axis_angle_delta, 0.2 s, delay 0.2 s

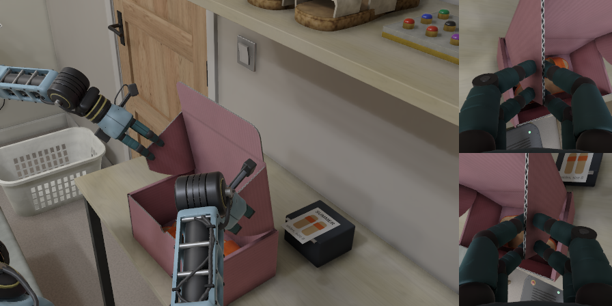R 519 -187 1136, 60 42 -68, 22 -90 -37, 0, tips 19 -9 131, 19 4 129, -19 4 129, -19 -8 132. L 522 92 1137, 59 -43 -68, -23 -90 37, 0, tips 18 7 131, 19 -6 129, -19 -7 129, -19 6 131. Base. Camera 34 -775 1741, 54 66 -53, 77 -63 0

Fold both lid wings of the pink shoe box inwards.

right position: -2.7 0.2 -3.8; rotation: 0.02 -1.00 0.03 17.8; thumb: 0.0 2.6 -1.6; index: 0.0 -3.2 -2.4; middle: 0.0 -3.2 -2.4; ring: 0.0 3.9 -3.1
left position: -2.7 -0.1 -4.0; rotation: -0.05 -1.00 -0.05 17.8; thumb: 0.0 -2.6 -1.6; index: 0.0 3.3 -2.5; middle: 0.0 3.3 -2.4; ring: 0.0 -3.8 -3.2
base: 0.0 0.0 0.0
